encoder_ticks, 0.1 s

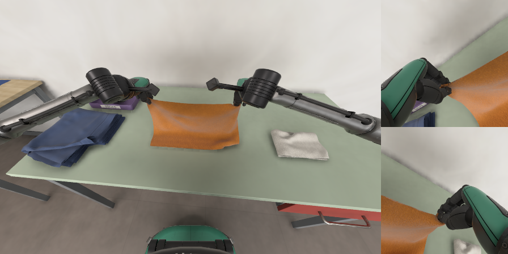R joints 76 53 -69 126 26 -93 79, 534 -176 1007, 32 -10 -94, 90 -27 33, 0, tips 16 42 124, 22 52 126, 4 51 126, -11 42 119, -28 49 109. L joints 70 58 -63 120 33 -67 59, 566 167 993, 32 -2 -95, -94 8 -33, 0, tips 16 -39 124, 22 -51 126, 3 -46 124, -12 -47 121, -28 -49 110. Torso joints 244. Base. Head 0 40. Camera 139 0 1296, 68 0 -73, 0 -100 0
2912,2648,1265,3479,2340,990,2949,0,16,42,124,22,52,126,4,51,126,-11,42,119,-28,49,109,2847,2710,1326,3417,2426,1288,2722,0,16,-39,124,22,-51,126,3,-46,124,-12,-47,121,-28,-49,110,244,0,0,2048,2049,2503

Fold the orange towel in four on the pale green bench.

2893,2643,1245,3459,2284,1022,2962,0,21,83,98,18,24,111,5,37,119,-11,43,119,-28,50,109,2823,2700,1315,3399,2364,1323,2742,0,21,-81,98,18,-24,110,6,-35,118,-12,-47,121,-28,-49,110,244,0,0,2048,2047,2503
